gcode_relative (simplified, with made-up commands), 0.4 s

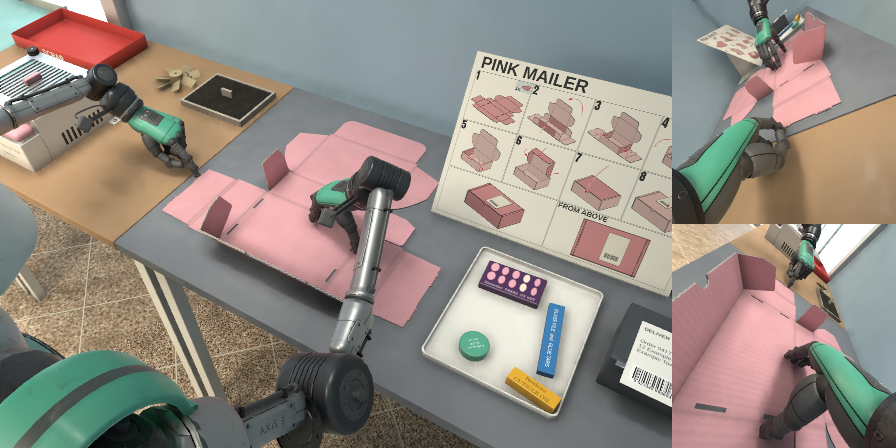R 619 -81 15, 2 2 -100, 27 96 3, 96, tips 16 -11 123, 21 106 124, 4 106 125, -13 107 122, -28 104 102. L 619 325 4, 3 -9 -100, -27 96 -10, 0, tips 32 -78 94, 28 -104 123, 5 -40 64, -10 -37 58, -22 -38 54. Base. Camera 29 -494 783, 57 40 -72, 53 -85 -5

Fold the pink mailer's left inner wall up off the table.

T1 M100 (middle) 1.0 0.2 0.0
T2 G91 G1 X0.2 Y-3.6 Z1.4 A-9.7 B-2.6 C0.2 S0.0
T2 M100 (index) 1.7 -4.7 -2.4
